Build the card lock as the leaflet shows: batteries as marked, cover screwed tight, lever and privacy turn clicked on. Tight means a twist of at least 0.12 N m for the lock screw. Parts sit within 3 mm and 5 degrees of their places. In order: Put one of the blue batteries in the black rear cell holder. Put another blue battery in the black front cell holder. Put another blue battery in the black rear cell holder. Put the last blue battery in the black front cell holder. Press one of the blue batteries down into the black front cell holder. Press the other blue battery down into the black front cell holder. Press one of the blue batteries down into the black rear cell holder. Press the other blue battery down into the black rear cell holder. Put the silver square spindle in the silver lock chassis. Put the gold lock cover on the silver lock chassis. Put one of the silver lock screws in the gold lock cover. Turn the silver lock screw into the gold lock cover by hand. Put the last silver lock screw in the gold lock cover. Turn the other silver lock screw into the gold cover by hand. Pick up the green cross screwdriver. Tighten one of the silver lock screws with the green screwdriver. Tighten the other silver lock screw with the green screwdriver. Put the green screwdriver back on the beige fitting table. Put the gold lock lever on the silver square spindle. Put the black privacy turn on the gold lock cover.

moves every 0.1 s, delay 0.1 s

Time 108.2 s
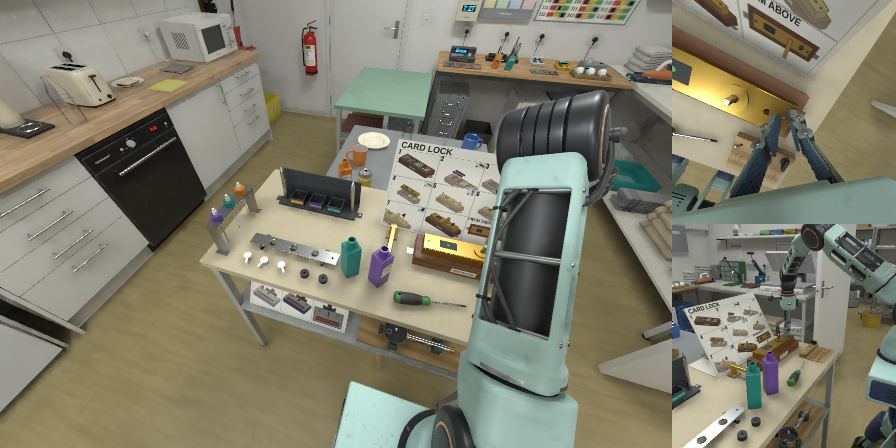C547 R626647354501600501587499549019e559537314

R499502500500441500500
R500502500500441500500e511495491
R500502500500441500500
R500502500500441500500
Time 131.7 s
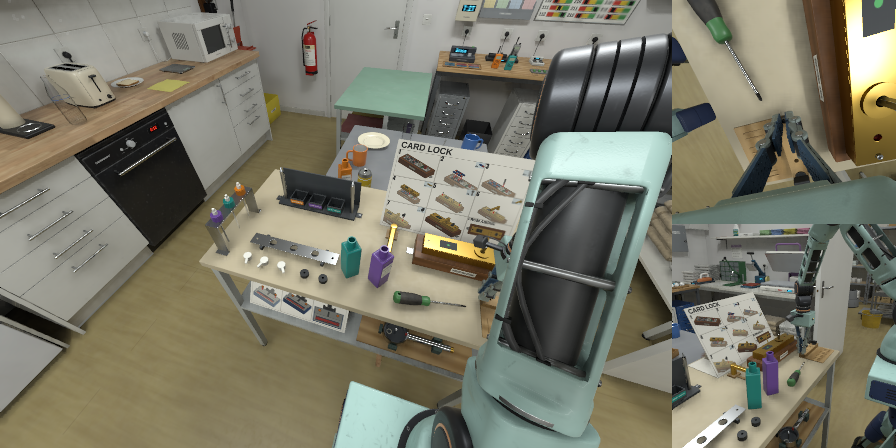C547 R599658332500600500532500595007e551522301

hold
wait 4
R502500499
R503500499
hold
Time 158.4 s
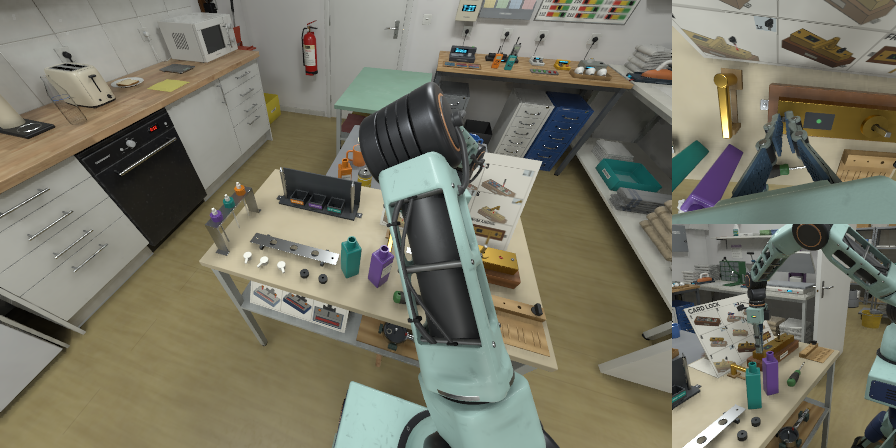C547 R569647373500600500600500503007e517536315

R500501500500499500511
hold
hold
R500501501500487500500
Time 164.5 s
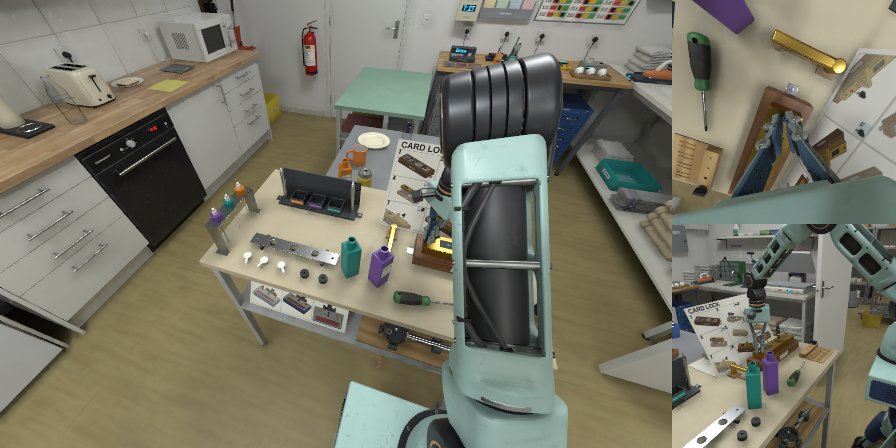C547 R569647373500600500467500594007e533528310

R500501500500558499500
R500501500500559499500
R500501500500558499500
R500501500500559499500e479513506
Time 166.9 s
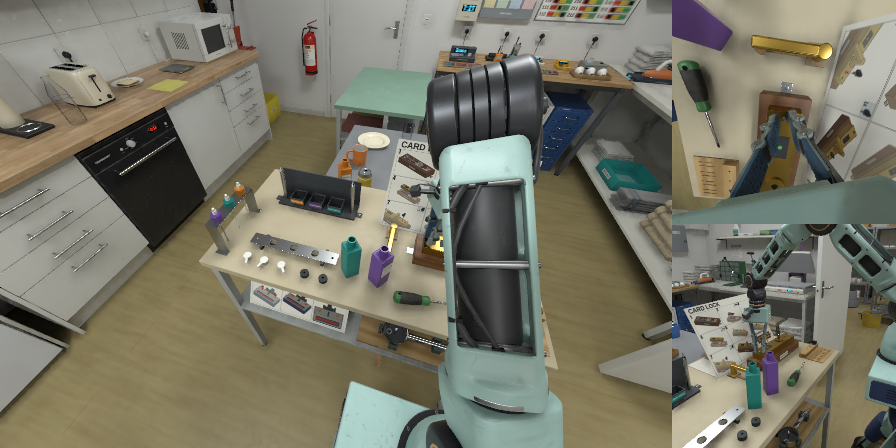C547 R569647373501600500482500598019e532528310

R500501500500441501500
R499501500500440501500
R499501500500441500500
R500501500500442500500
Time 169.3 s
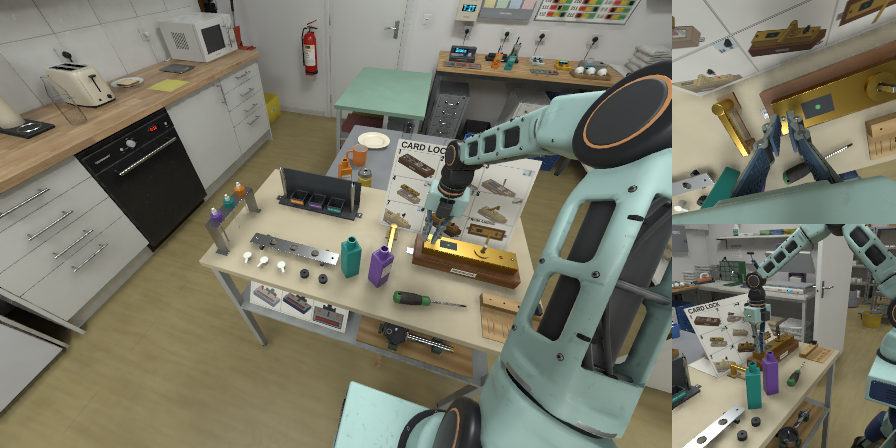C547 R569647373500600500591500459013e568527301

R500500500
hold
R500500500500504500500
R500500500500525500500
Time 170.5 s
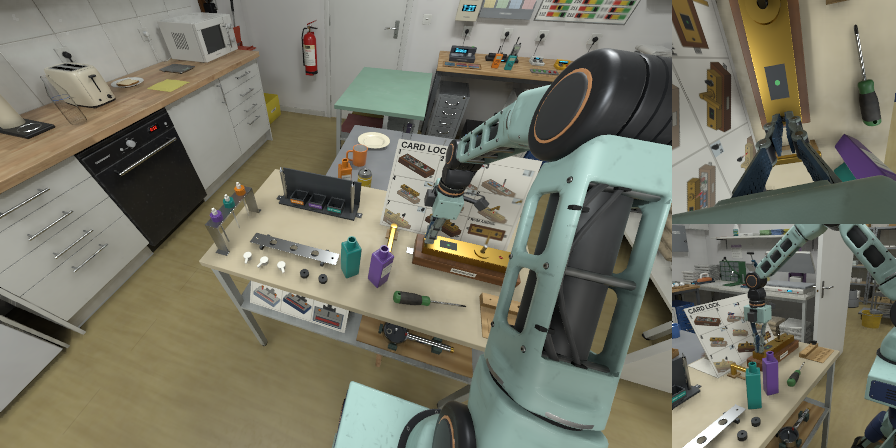C547 R569647373500600500466500406007e555525304

R500501500500558500500
R500501500500558500500e479502506
R500501500499559499500
R500501500499559499500
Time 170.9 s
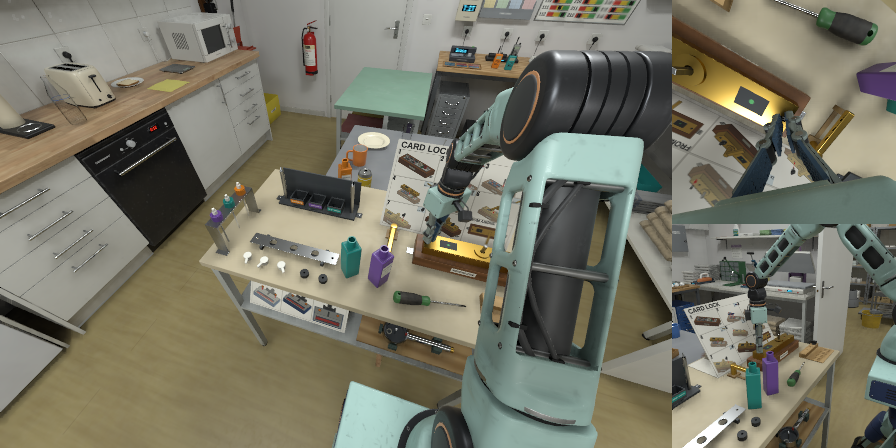C547 R569647373500600501406500467007e547525306

R500501500500558500500
R500501500500558500500
R500501500500558499500
R500501500500558499500
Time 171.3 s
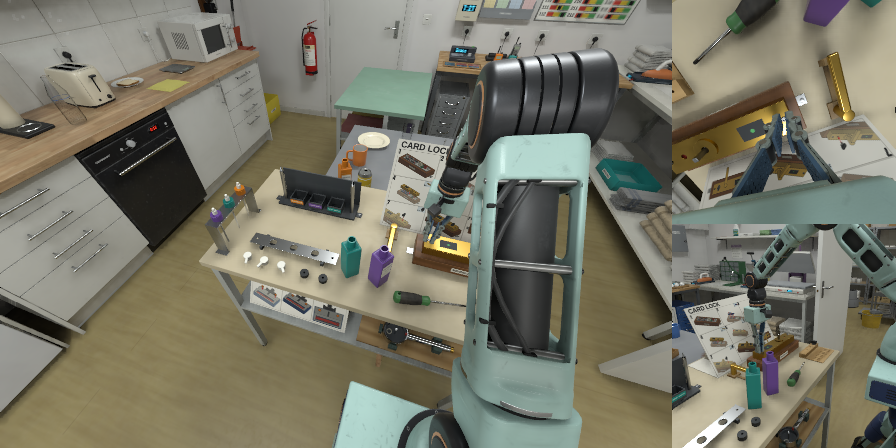C547 R569647373500600500410500544007e539526308

R500501500500559499500
R500501500500558499500
R500501500500558499500
R500501500500558500500
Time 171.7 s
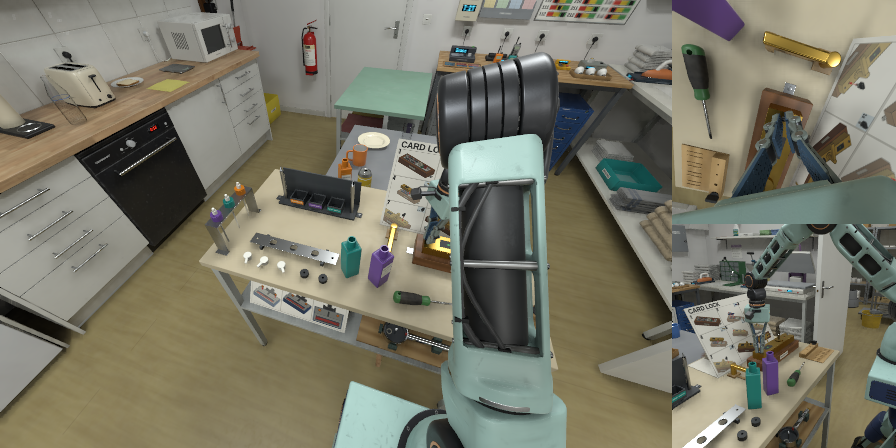C547 R569647373500600500478500598007e532528310

R500501500500559500500e479510507
R500501500500559499500
R500501500499558499500
R500501500499559499500
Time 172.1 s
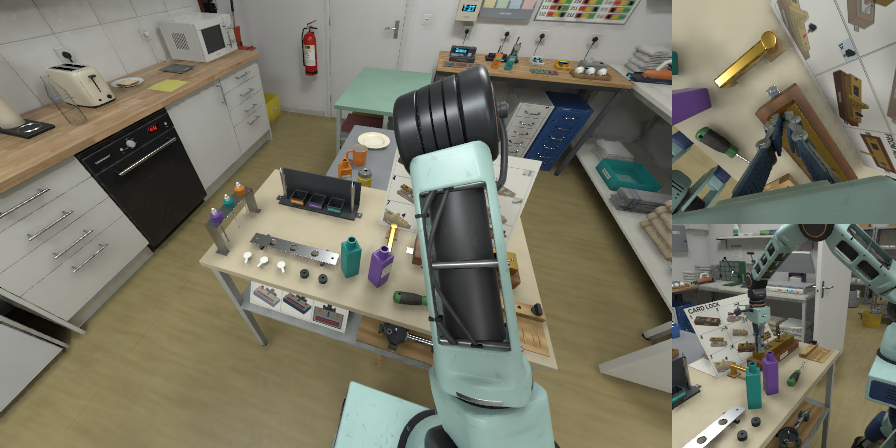C547 R569647373500600500571500571007e523532313

R500501500500554499500
R500501500500533499500
hold
R500501500500502500500
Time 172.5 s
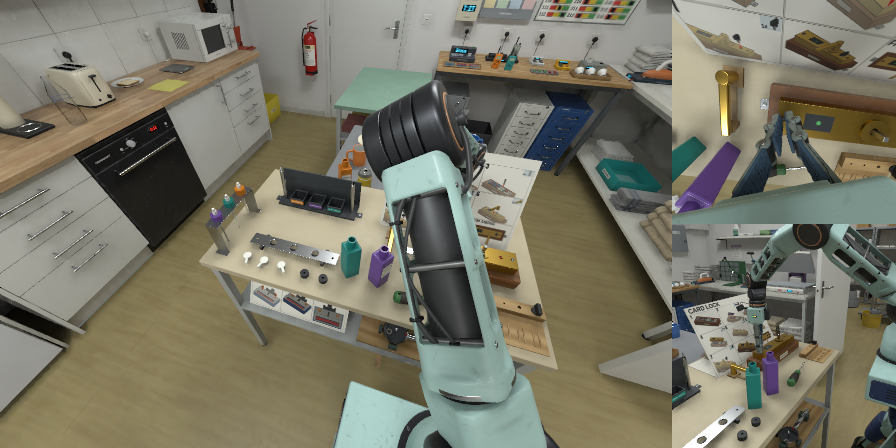C547 R569647373500600500600500505007e518536315

hold
R500501500500500500514
R500501500500500500511
hold
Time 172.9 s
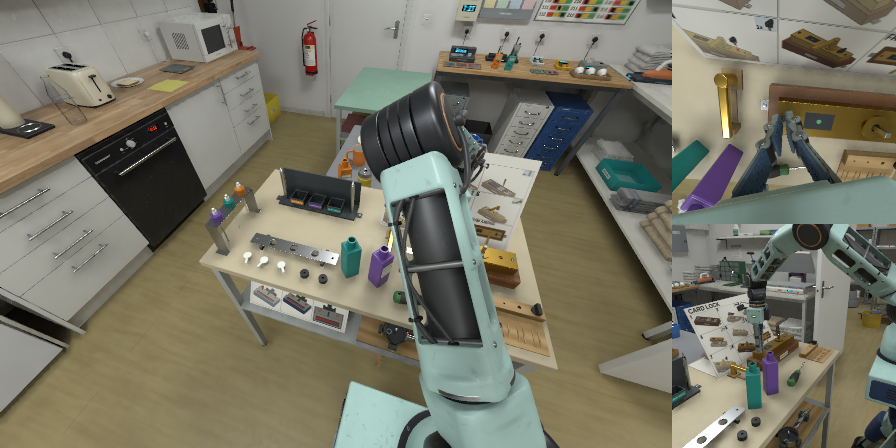C547 R569647373500600500600500503011e517536315

hold
R501501500500496500500
R501501500500475500500
R501501500500452500500
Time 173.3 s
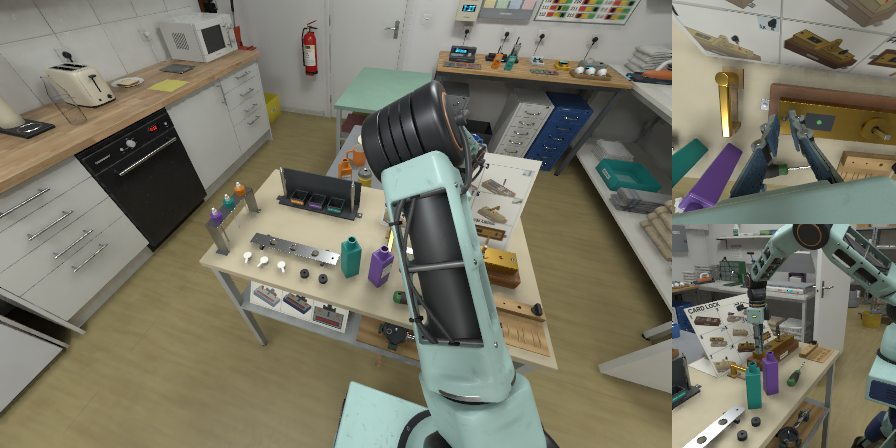C547 R569647373500600500599500511018e518536315

R500501501500443500500
R499501501499441500500
R499501500499440500500
R499501500500441501500e516493495
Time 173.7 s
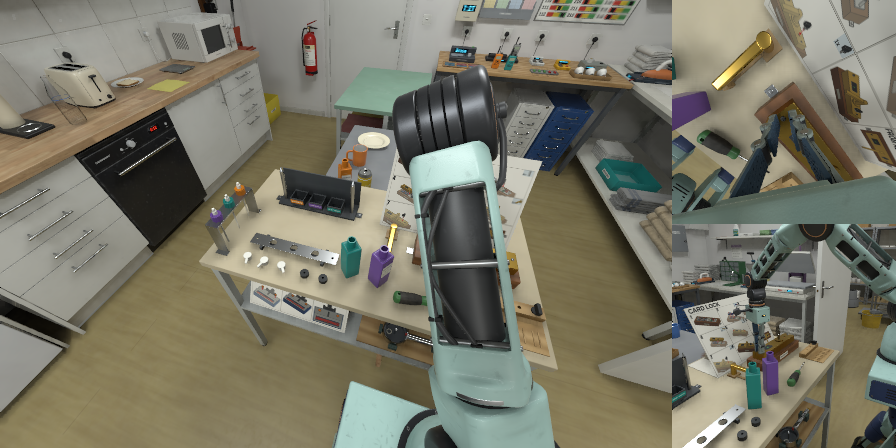C547 R569647373501600500557499582019e524532313

R499501499500441501500
R499501499499441501500
R499501500499440501500
R500501500500441501500
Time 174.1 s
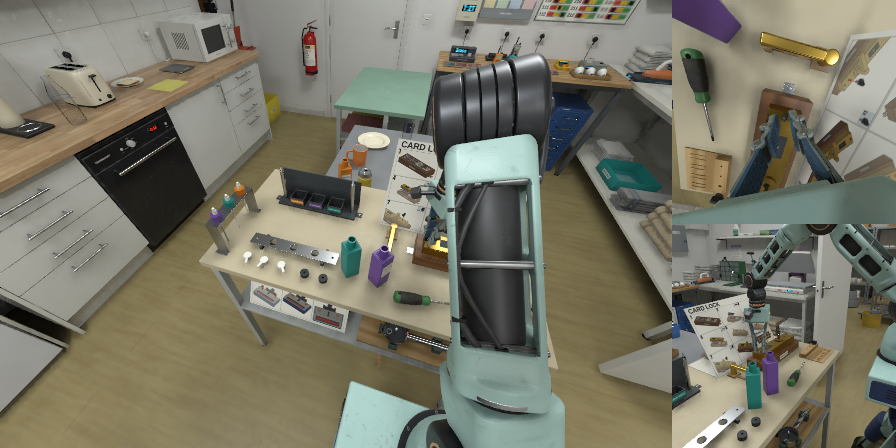C547 R569647373500600500471500596018e532528310

R499501500500441500500
R499501499500442500500
R500501500500442500500
R501501500500442501500
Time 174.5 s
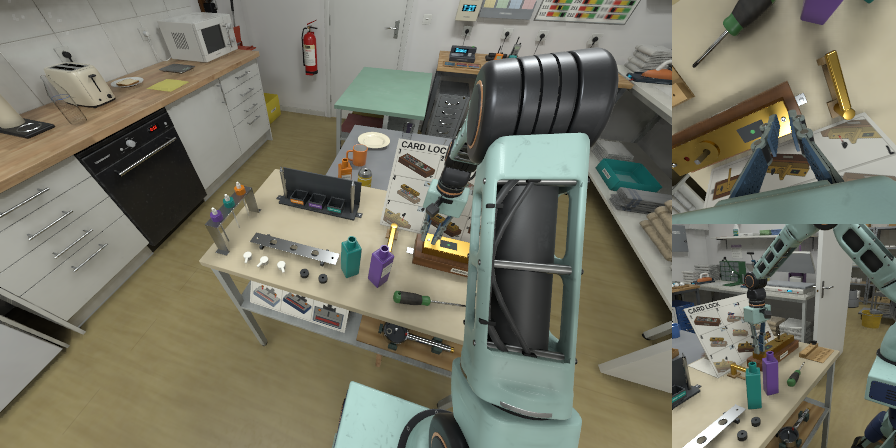C547 R569647373501600500407501537019e540526308

R500500499499441501500
R500500500500442500500
R500501501500442500500e513499497
R500500501500442500500
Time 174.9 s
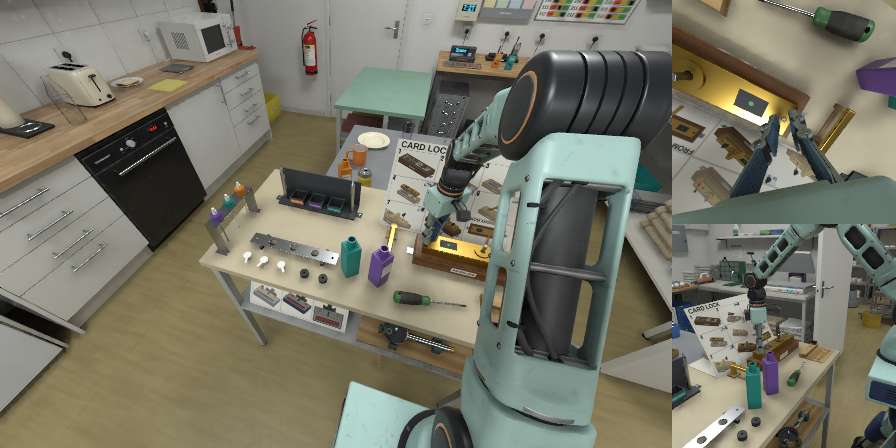C547 R569647373501600500413500451019e548525305

R499500501500441501500
R500500500500441501500
R501500500500442500500
R500500500500442500500
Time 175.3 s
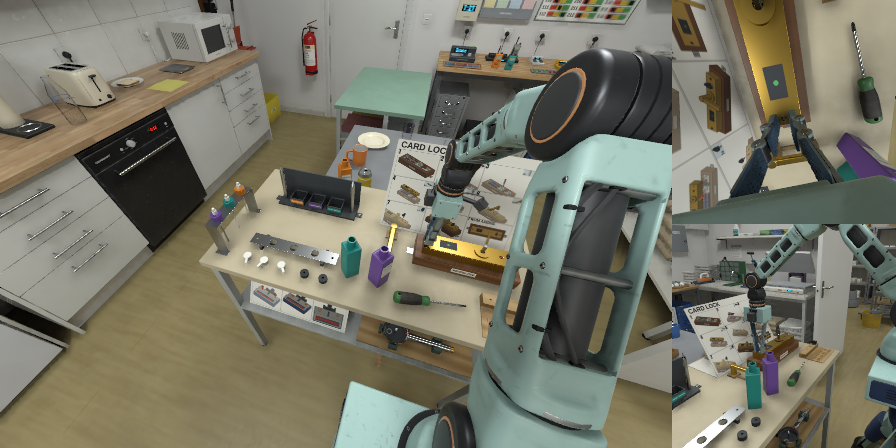C547 R569647373500600500484500401019e555525304

R500500500500441500500
R501500500500442501500
R500500500500442501500
R500500500500446500500
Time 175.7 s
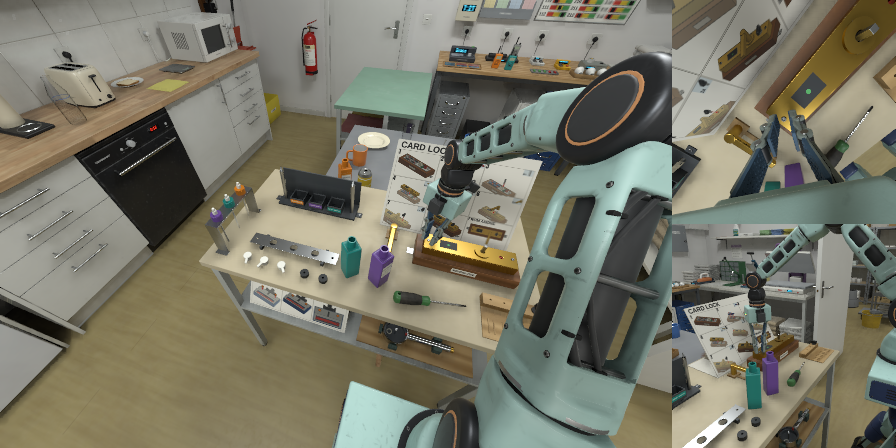C547 R569647373500600500567500426019e563526302

R500500500500466500500
R500500500500489500500
hold
hold
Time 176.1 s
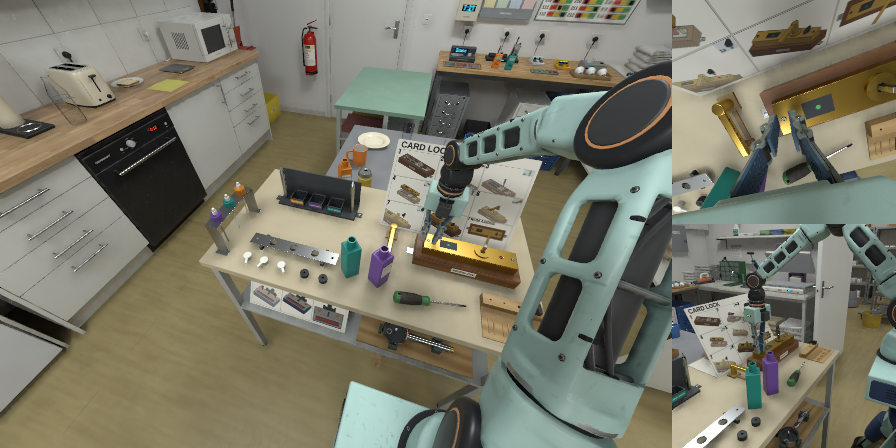C547 R569647373501600500592499460019e568527301

R500500500500501500481
hold
hold
hold
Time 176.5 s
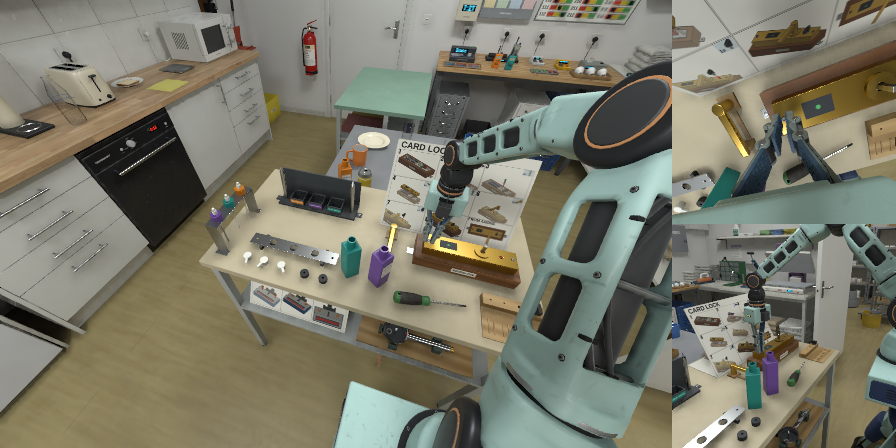C547 R569647373501600500591499459008e568527301

hold
hold
hold
hold
R500501500500513500500e493498502
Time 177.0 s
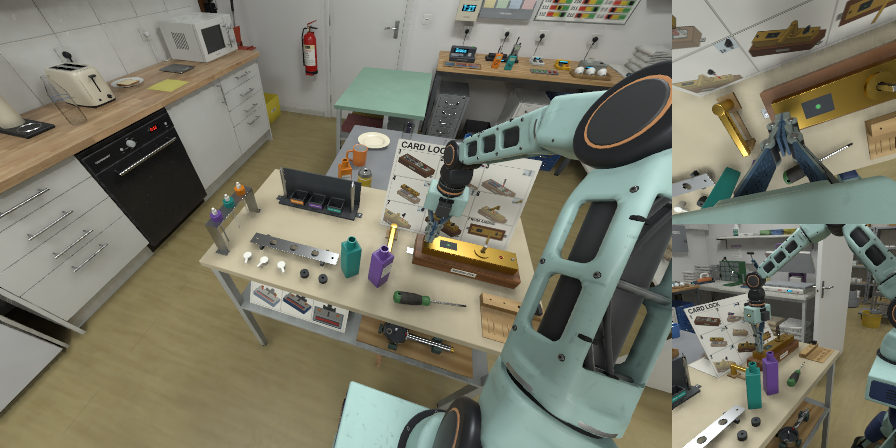C547 R569647373501600500591499459000e568527301

R500501500500537500500
R500501500500553500500
R500502500500558500500
R500502500500560500500
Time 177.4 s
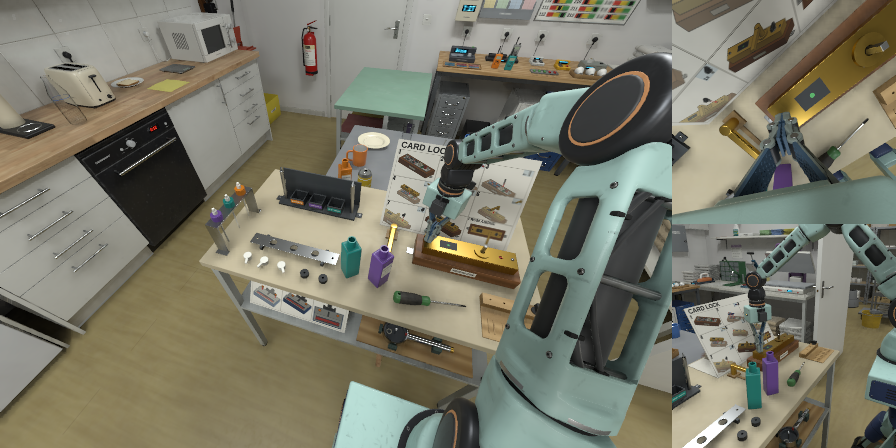C547 R569647373501600500571500430000e563526302

R500502500500560500500
R500502500500559500500
R500502499499558500500
R500502499499558500500
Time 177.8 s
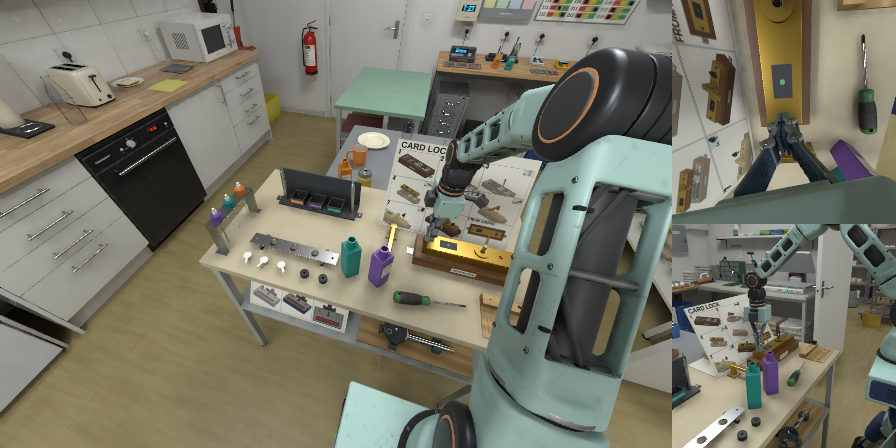C547 R569647373500600501488501401000e556525303

R499502499499558499500
R499502499499558499500
R499502500500558500500e479502506
R500502500500559500500
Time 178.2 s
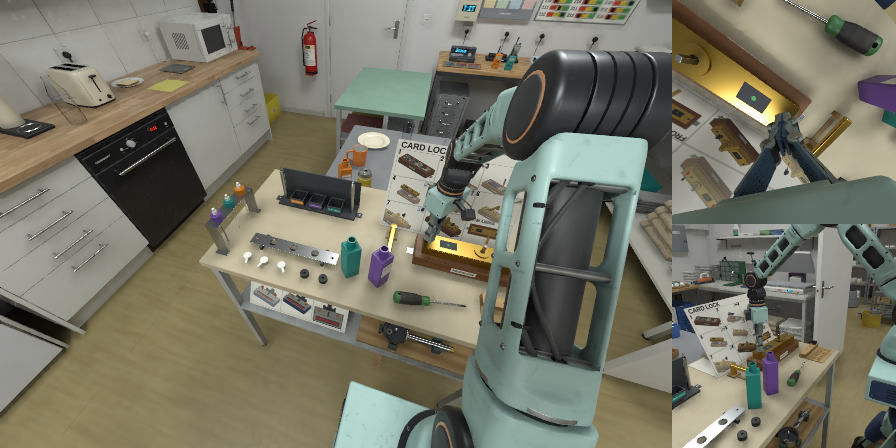C547 R569647373500600500410500456000e549525305

R500502501500558499500
R501502500499558499500
R501502500500559500500
R501503500500559500500
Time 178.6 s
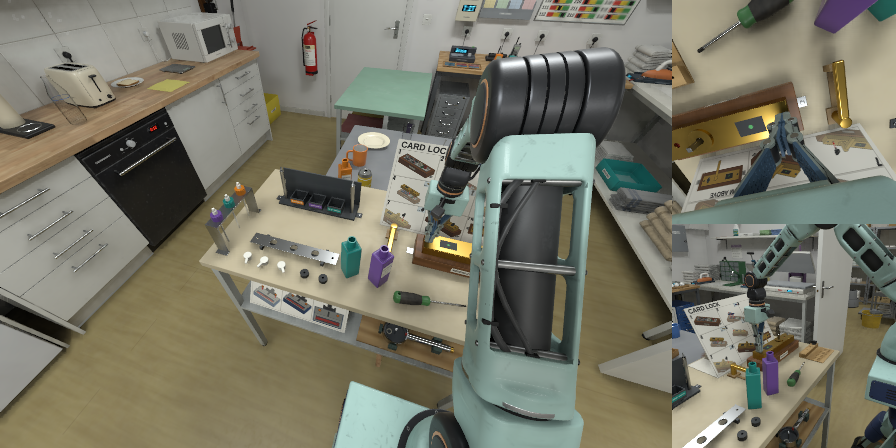C547 R569646373500600500410500543000e540526308

R500503500500559499500
R500503500499559499500
R500503500499559500500
R500503500500559500500
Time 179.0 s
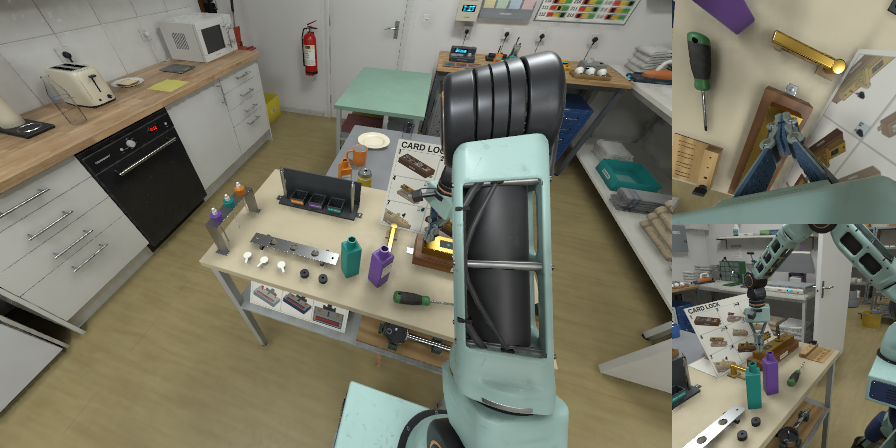C547 R569646373500600500477500597000e533528310

R500503500500558499500
R500503499500558499500e478511507
R500503499500558499500
R500503499499559500500
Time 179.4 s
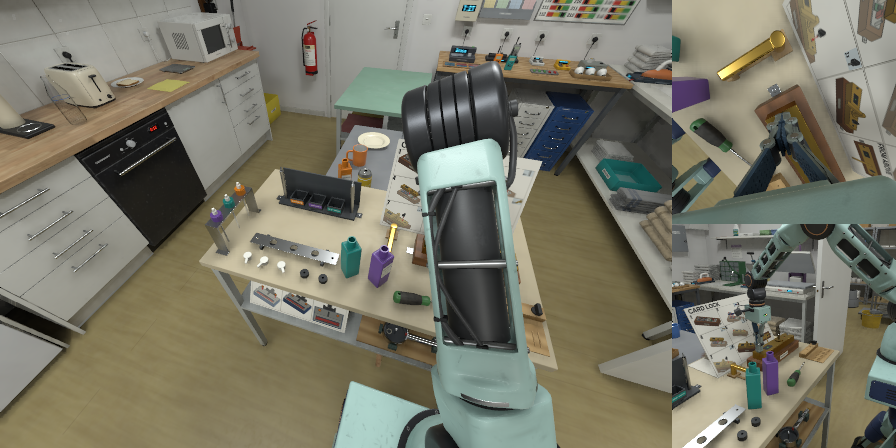C547 R569646373500600500553500585000e525531312

R500503500499558500500
R500503501499546499500
R500503501500522499500
R500503500
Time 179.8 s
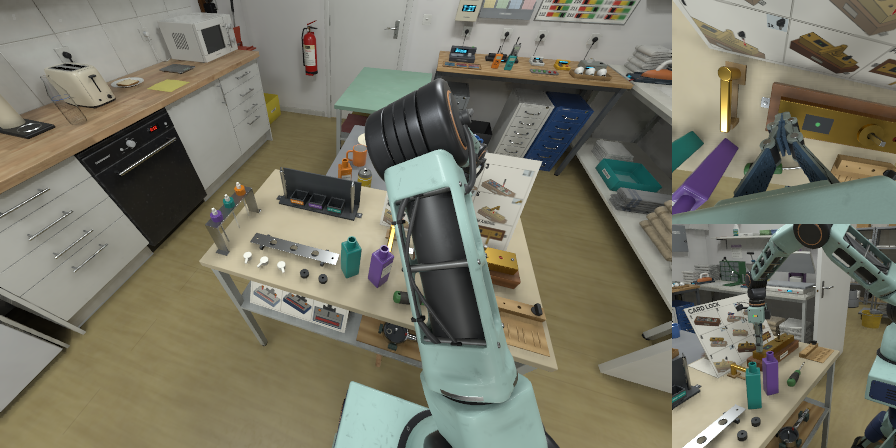C547 R569646373500600500599500514000e518536315

hold
hold
R500497500499499500540
R499490498499497500500
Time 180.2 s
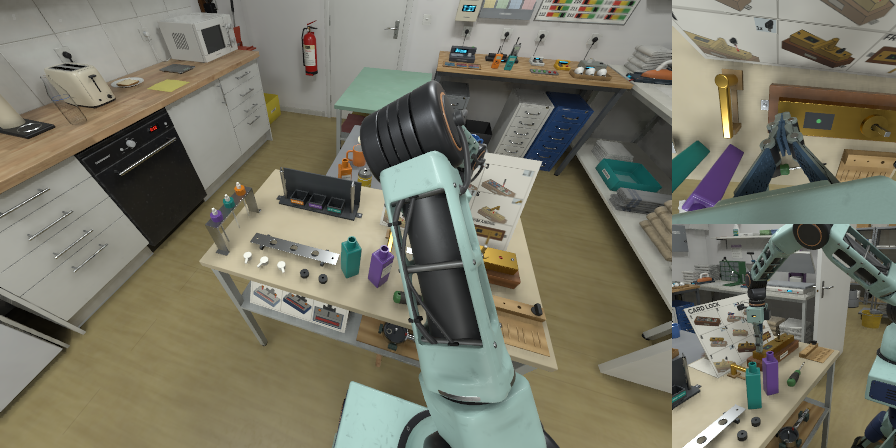C547 R569646373500600500600500503000e517536315

R496480490498489499500
R491476478497479497500
R485483465495466494500
R480492454493455492500
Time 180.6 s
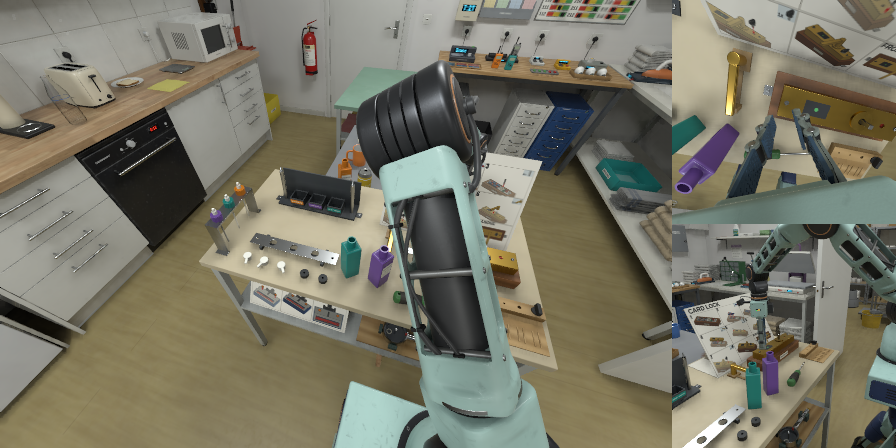C547 R567639368503600498598498519032e515530309

R478498450494449490500
R479500450496448489500
R480503451497451489500
R480509454499456491500
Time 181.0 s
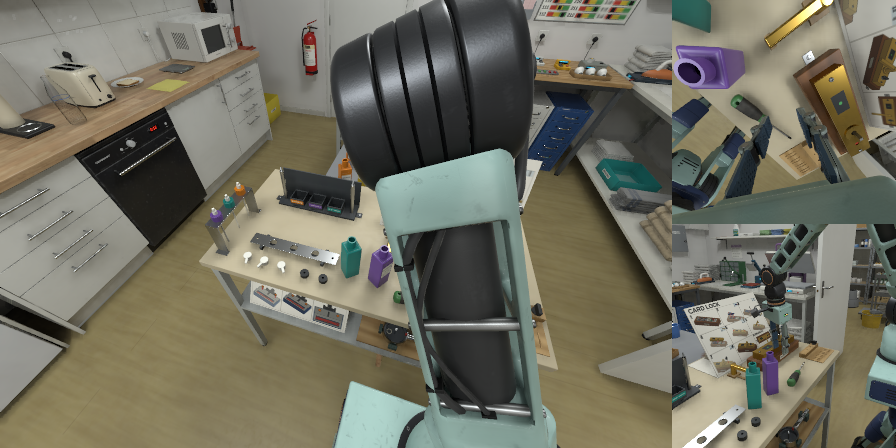C547 R557638345522598500551488585046e509516288

R485523466499471494500
R490535477499485497500
R495533489
R498522495
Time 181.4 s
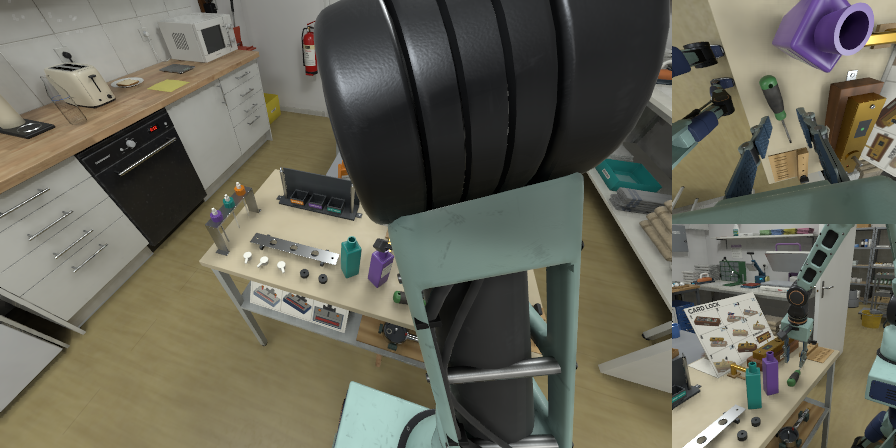C547 R551647332528596510515486598046e507511277

R500510498
hold
hold
R499500500500499500500
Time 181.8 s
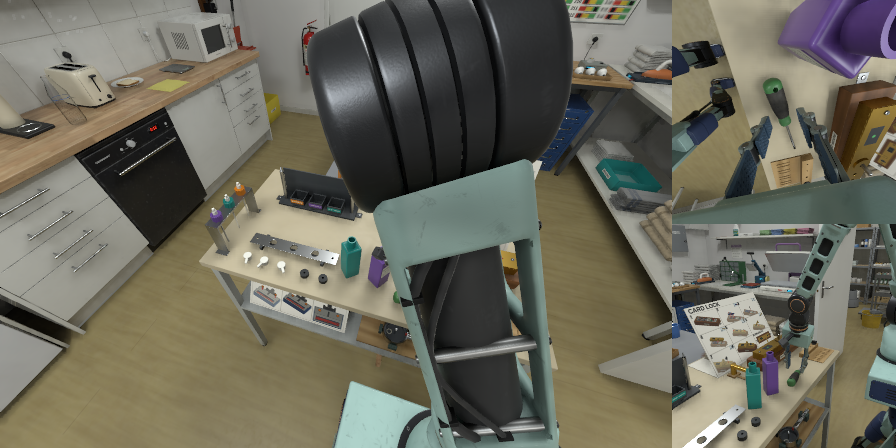C547 R551653331528596509515486598046e506514282

hold
R500503500
R500508501
R500514501500499500500
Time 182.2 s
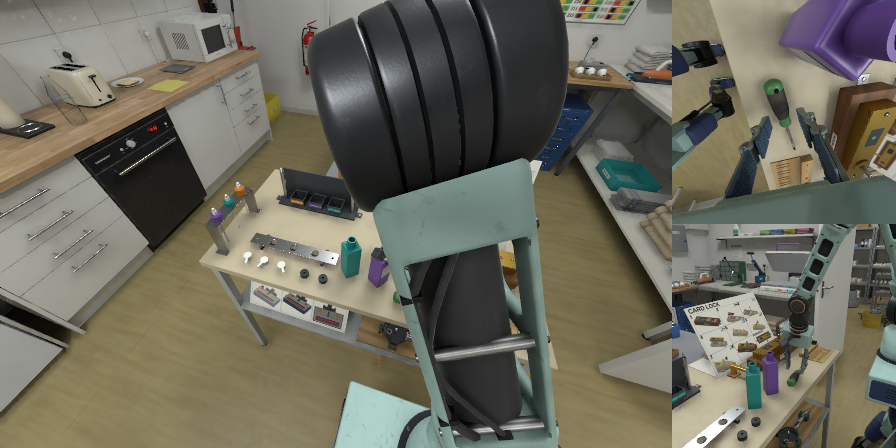C547 R550654331528596509514486598046e506514282

R500519501
R500519500
R500514501
R499508500
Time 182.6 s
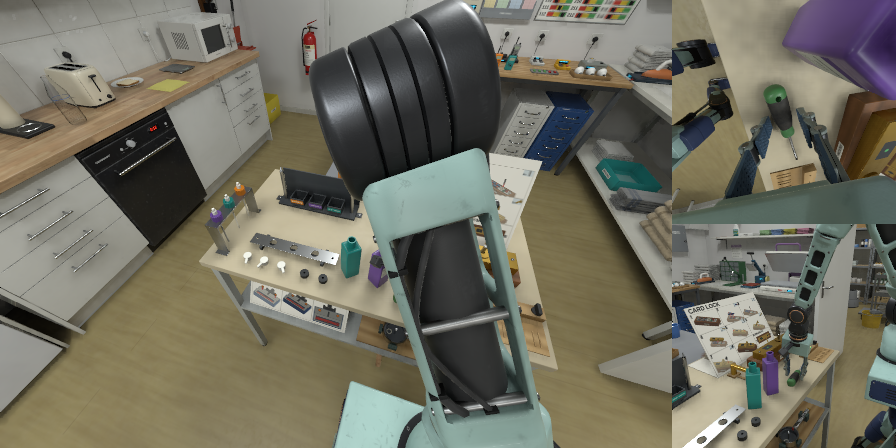C547 R550661331528595509513486598046e505518289

hold
R500500500500500501500
hold
hold
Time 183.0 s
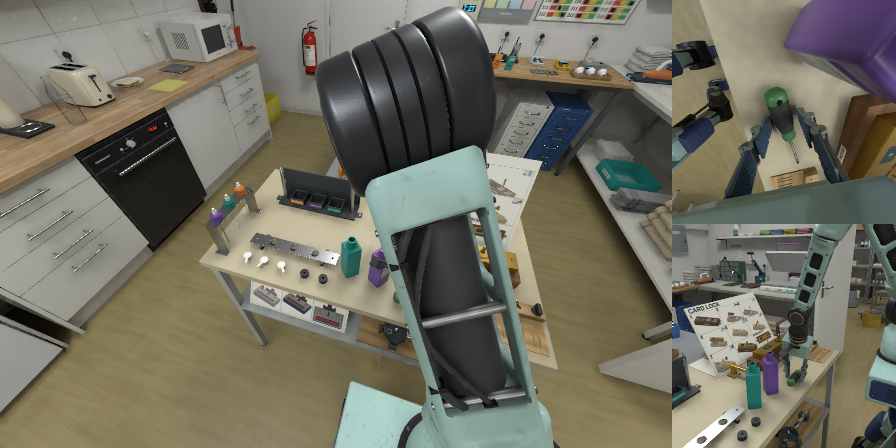C547 R550663332527596510513486598046e506519291

R500500500500500500460
R500500500500500500460
R500500500500500500460
R500500500500500500466
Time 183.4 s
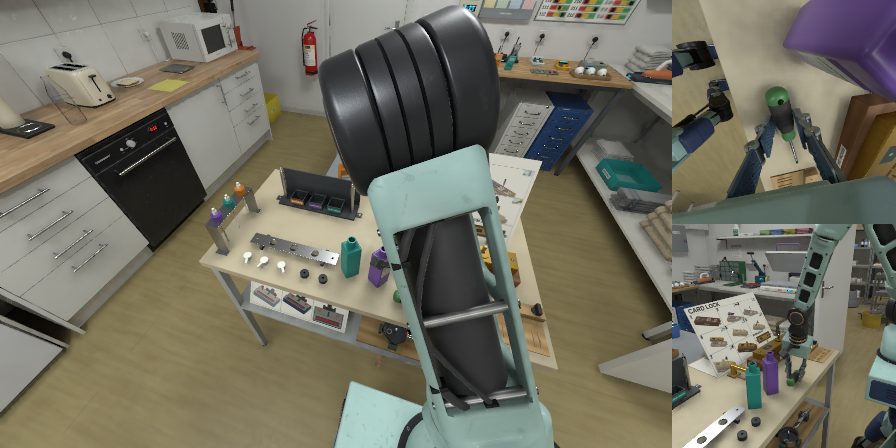C547 R550663332527596510513486598034e506519291

hold
hold
R500498500
R500493500
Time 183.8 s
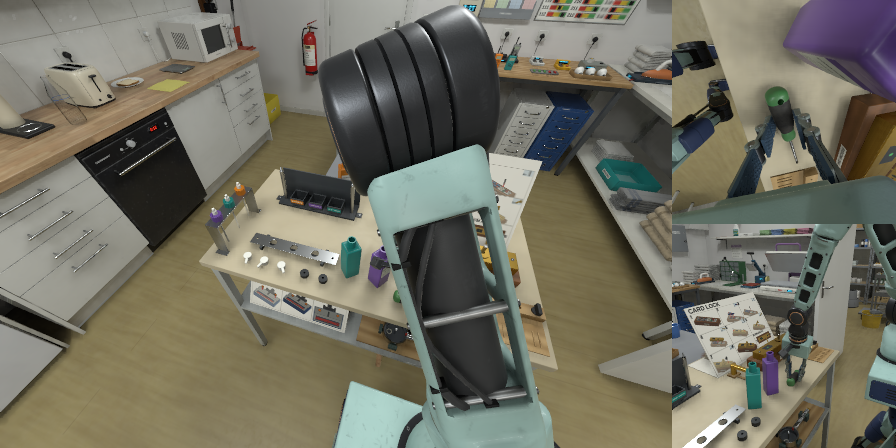C547 R550663332527596510513486598032e506519291

R501484499501500501500
R502474499501500503500
R504463499500499508500
R506453498500498514500
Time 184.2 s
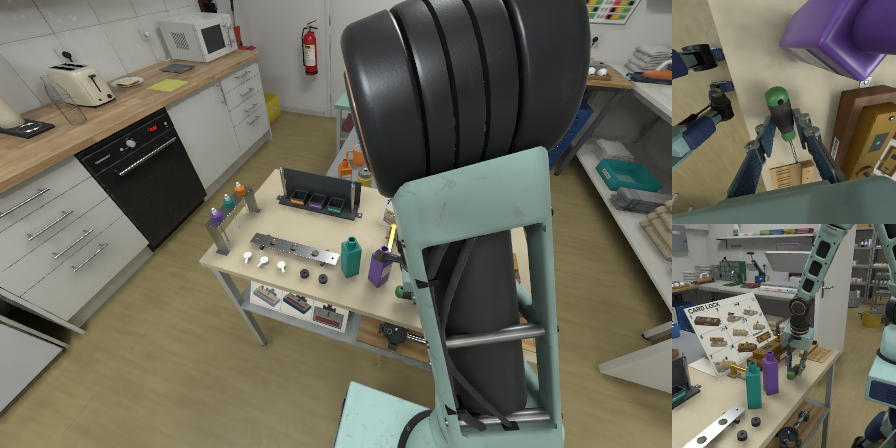C547 R551654331523597511513486598032e510514285

R508447498500498519500
R509444500500497521500
R510444507500497523500
R509447515499497523500
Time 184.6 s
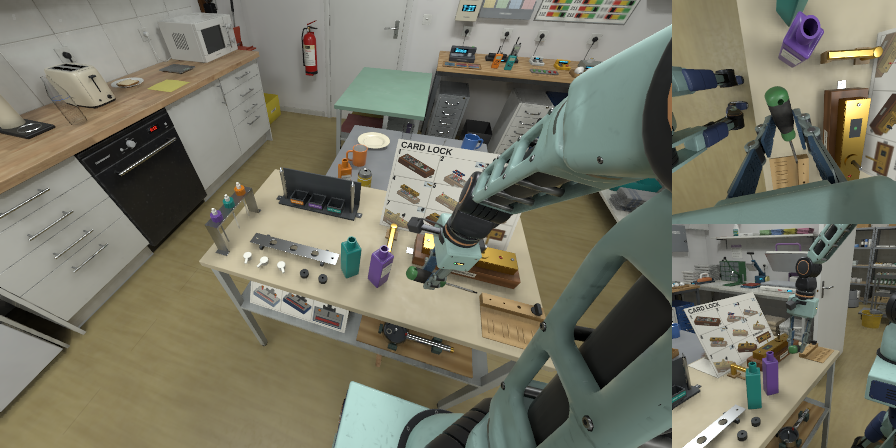C547 R554630331494599512513488598032e532502264

R507453525499496524500
R506460534500496526500e500515554
R507469542500496527500
R508476548500495527500
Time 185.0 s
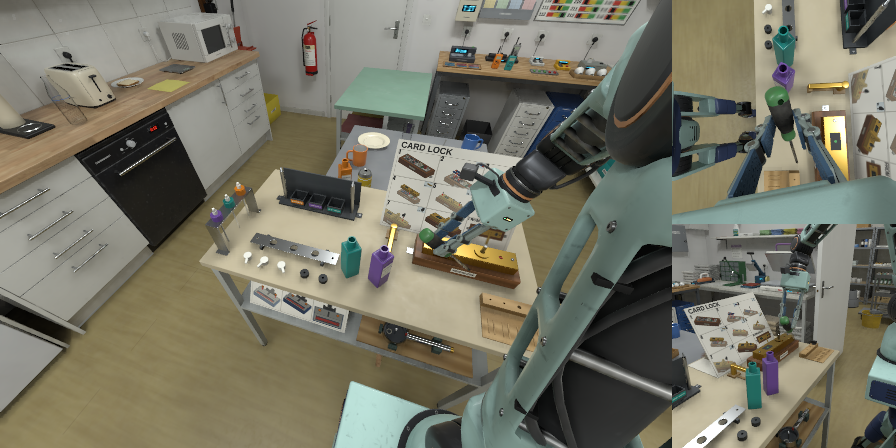C547 R558610342458590511511493599032e536504273

R510482550499495528500
R513486550499495528500
R516492546500495528500e559559551
R518497540499495529500e570564535
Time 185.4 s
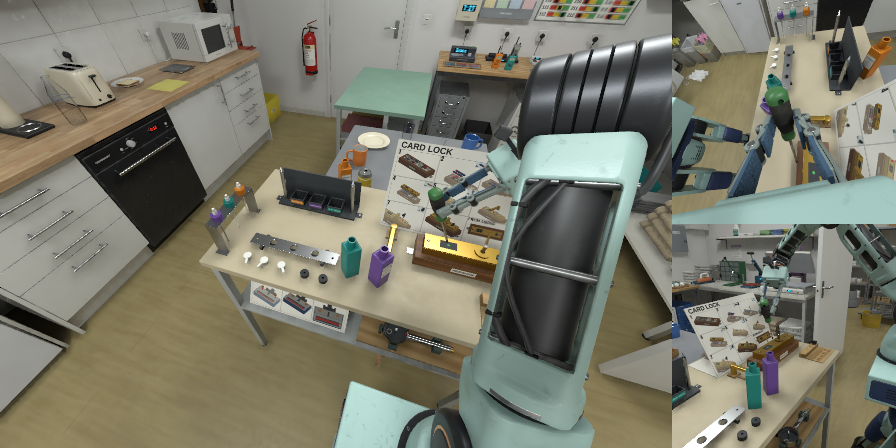C547 R563602363426567503503499600032e550523303

R520503530499496526500e571562518
R519512519500498521500e564555504
R514516511500499516500e555549494
R510514506500500510500e536536494
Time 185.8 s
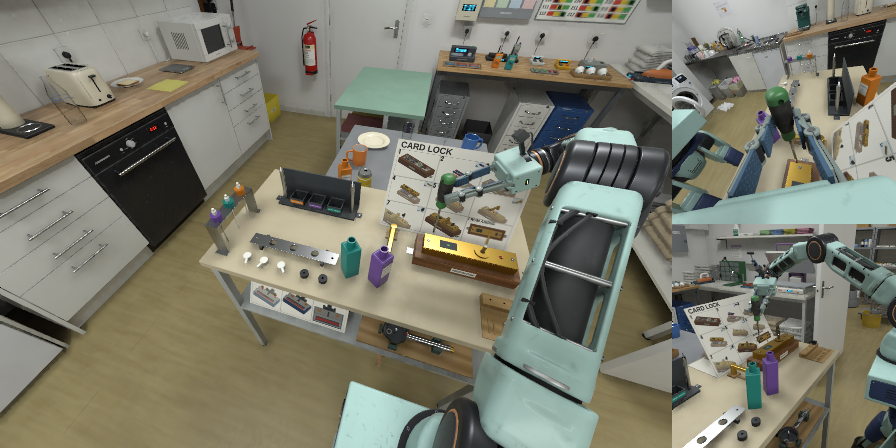C547 R571605374408538496496500600032e579550313

R506512503501501505500e516519498
R501507501
hold
hold
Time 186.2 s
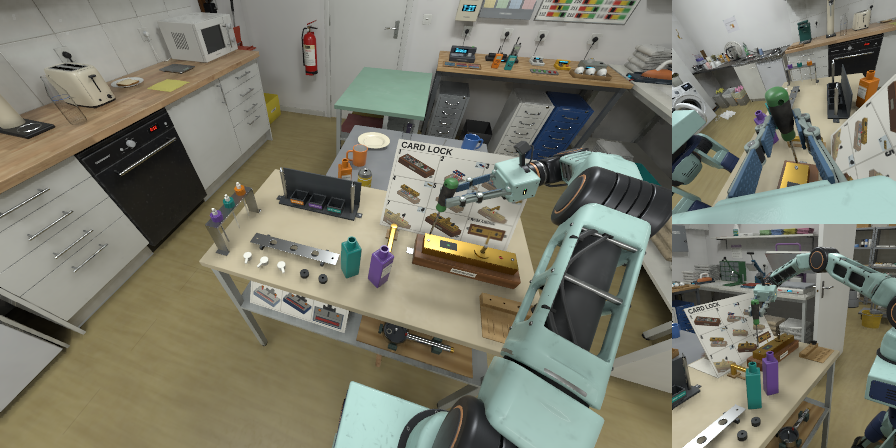C547 R573609375405531497496499600032e589560311

hold
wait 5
R503503498
R505505497
R503505498e505503497
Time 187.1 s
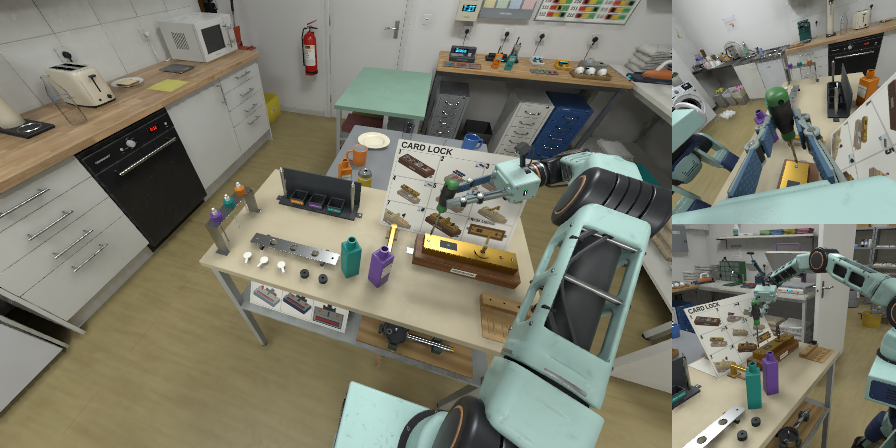C547 R574610375405532497496499600032e589560311

R499505499e505501496
R497505499e504500497
R498505499e503500498
R498505499
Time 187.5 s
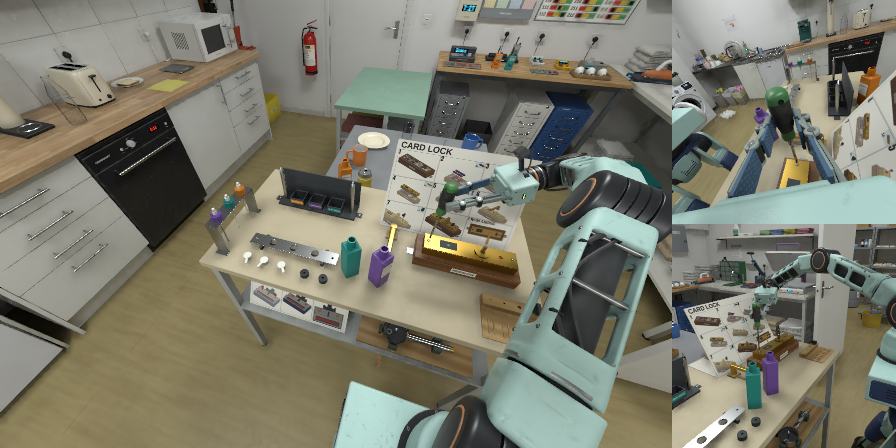C547 R574612374405531496496499600032e591561310

R498504499
R498504499
R499504500
R499502500
